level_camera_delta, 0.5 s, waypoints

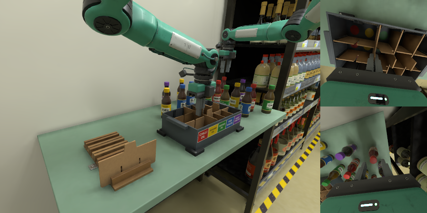R 410 162 1112, -1 100 0, 83 0 56, 44. L 162 260 646, 0 100 0, 78 0 63, 2. Base. Camera 353, 1 35 94, 100 -2 0

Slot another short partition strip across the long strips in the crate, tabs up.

R500500500499500499500 L500509500501500500498 B500500500
